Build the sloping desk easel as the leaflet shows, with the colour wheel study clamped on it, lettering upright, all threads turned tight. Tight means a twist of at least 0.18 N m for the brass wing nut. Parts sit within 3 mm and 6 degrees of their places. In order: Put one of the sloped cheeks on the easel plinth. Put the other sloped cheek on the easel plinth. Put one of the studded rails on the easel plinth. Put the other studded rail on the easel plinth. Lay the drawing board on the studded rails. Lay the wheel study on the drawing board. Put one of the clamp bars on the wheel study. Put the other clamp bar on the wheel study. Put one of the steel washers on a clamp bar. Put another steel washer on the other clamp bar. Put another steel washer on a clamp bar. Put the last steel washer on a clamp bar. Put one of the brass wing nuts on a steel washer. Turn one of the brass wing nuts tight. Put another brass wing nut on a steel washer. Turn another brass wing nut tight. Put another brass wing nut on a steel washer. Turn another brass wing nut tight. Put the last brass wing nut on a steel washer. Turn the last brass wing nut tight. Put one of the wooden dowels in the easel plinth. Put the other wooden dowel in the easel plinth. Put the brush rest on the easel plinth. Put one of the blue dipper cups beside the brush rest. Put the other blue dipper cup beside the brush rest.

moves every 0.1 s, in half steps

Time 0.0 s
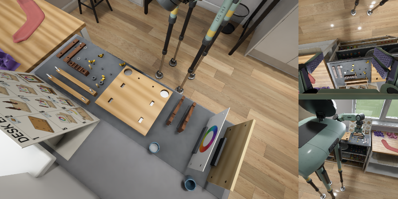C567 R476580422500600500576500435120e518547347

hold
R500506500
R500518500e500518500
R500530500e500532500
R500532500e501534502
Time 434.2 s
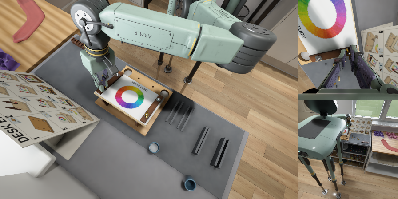C567 R462614311486597478424476440011e560560309

R500498500484608476500
R500498500484612476500
R502498499484612476500
R500500500485610473500
R500500500485610473500
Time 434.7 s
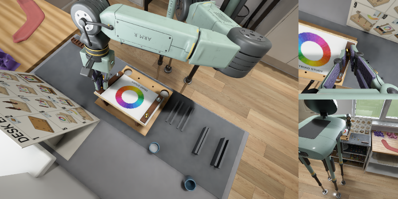C567 R462614311487597478407495536011e559563308

R500500500484612476500e498518494
R500498500485610475500
R500498500485612473500
R500498500485612475500
R500498500485612475500
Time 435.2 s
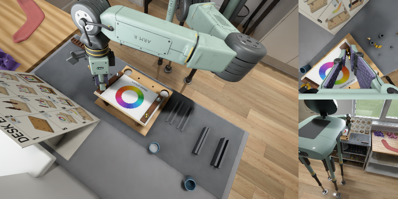C567 R462614311486597478482519596011e559566307

R500498500485612473500
R498500501485610473500
R500500500485610473500
R500498500485610473500
R501498502485610473500e497510497
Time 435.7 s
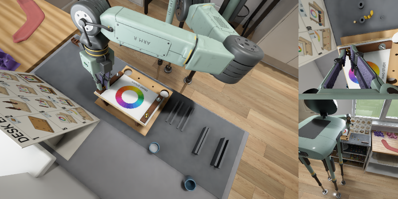C567 R462614311486597478574525562011e558567306

R501498502485612473500
R501498502485610473500
R501498502483612474500
R501498502483612474500
R501498502485612473500
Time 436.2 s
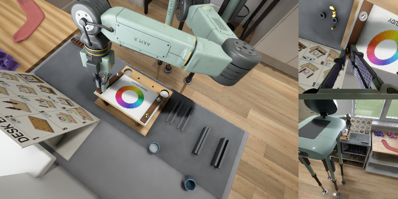C567 R462614311485596478594507467011e558569306

R500498500485612473500
R501498502483608474500
R501498502483610474500e493508498
R501500502483612474500
R500500500485602475500
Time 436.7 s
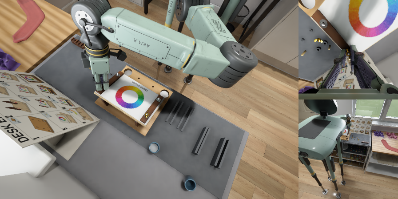C567 R462614311486597478522482404011e558571305

R500498500490566482500
R500498500496526493500
hold
hold
R500498500500500500526
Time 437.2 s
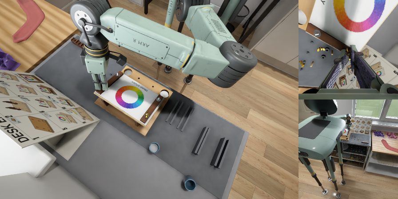C567 R462614311486597478502478402011e557571305

hold
hold
hold
hold
hold
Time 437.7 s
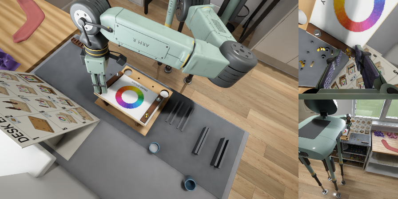C567 R462614311486597478502478402037e557571305

R500500500501492502500
R500500500506454511500
R500500500511416520500
R500500500514394523500
R500500500516392524500
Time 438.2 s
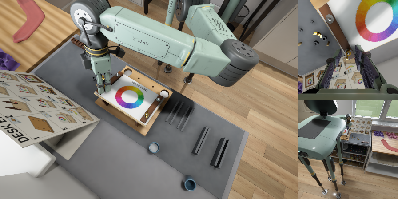C567 R462614311487597478559490420037e557570306

R500500500517388526500e500500500
R500500500517388526500
R500500500515390527500
R499500498515388525500
R499500498516388524500
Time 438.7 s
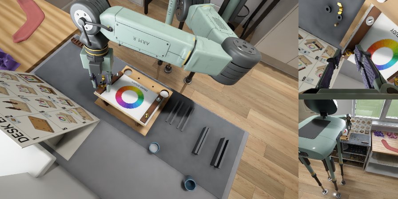C567 R462614311487597478599515507037e558569306

R500500500517390526500e500500500
R502500499515388527500
R502500499515388527500
R500500500515390525500
R500500500516390524500
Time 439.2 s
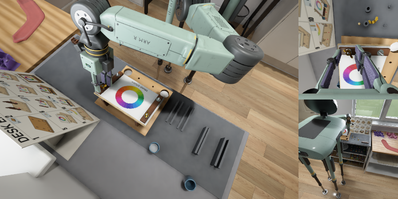C567 R462614311486597478541526587037e558567306

R500498500517388526500
R502500499515388527500
R502500499515388525500e503496501
R500500500516390524500
R500500500517390526500
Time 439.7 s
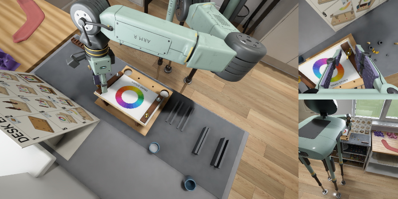C567 R462614311486597478442510581037e559565307

R501500502515390527500
R501500502515390525500
R500500500516388524500
R500500500516390524500
R500500500515390525500e501494502
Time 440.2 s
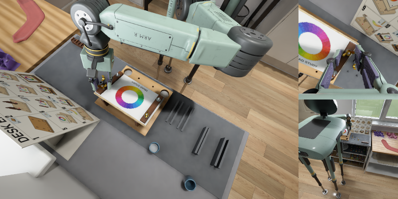C567 R462614311487597478401485495037e559562308

R501500502515390527500
R499500503515390527500
R500500500516390524500
R498500501516396522500
R498500501509432516500
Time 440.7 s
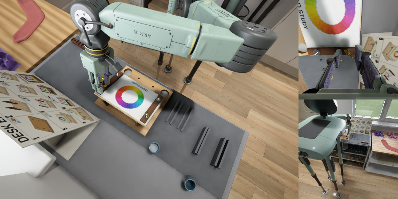C567 R462614311487597478452474416037e559559309

hold
R502500499501496502500
hold
R500500500500500500463
hold
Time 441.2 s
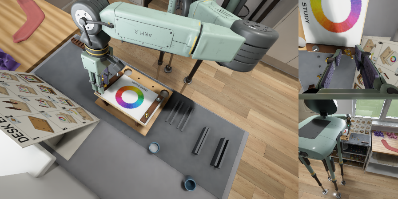C567 R462614311486597478457474414034e560558309

hold
hold
hold
hold
hold
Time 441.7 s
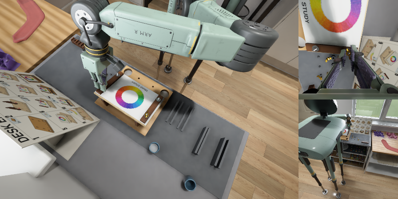C567 R462614311486596478457474414011e560558309

hold
hold
hold
R500500500499508498500
R500500500494544489500
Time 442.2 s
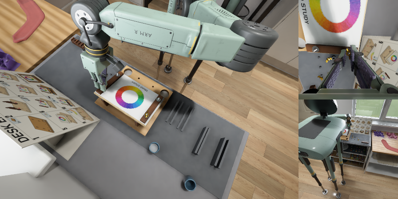C567 R462614311486597478452474416011e560559309

R500500500489586480500
R502500499485608475500
R502500499483612474500e498516494
R500500500484612476500
R500500500485612473500
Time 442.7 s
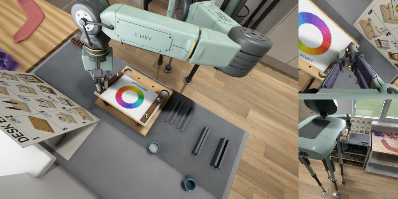C567 R462614311486597478401485495011e559562308

R500498500485610475500
R500498500485612475500
R500500500484610476500
R500500500484610476500e496516495
R500498500485608475500
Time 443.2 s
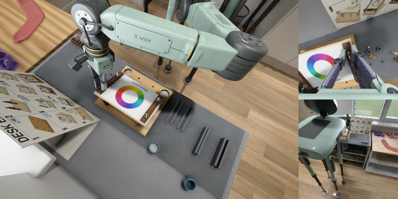C567 R462614311486596478443511581011e559565307

R500498500485612473500
R500498500485612473500
R500498500485612473500
R500498500485610473500
R500498500485612473500
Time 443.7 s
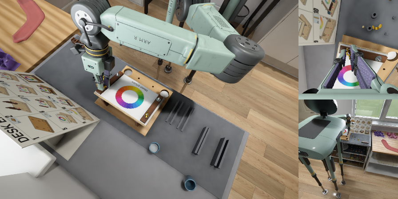C567 R462614311486597478541526587011e559567307

R498500501485612473500
R498500501485610473500e494514496
R501498502483612474500
R501498502485612473500
R501498502485610473500
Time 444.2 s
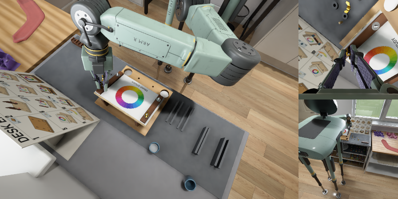C567 R462614311486597478598516507011e558569306

R501498502485608473500
R501498502483610474500
R501498502483612474500
R501498502485610473500
R500500500485612473500
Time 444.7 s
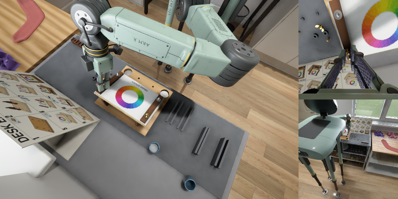C567 R462614311486597478559491420011e558570306

R500500500483612474500
R501498502484602476500e497510497
R501498502491566484500
R500498500496526493500
hold
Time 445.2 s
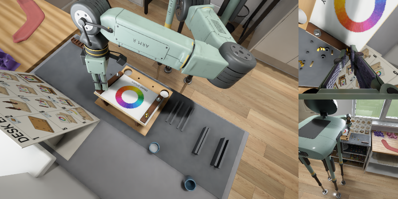C567 R462614311486597478503478402011e557572305

hold
R500498500500500500500
hold
R500498500500500500526
hold
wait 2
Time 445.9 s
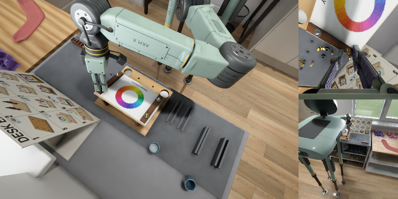C567 R462614311486597478503478402029e557572305

hold
hold
R500500500503478503500
R500500500509438514500
R500500500513408521500
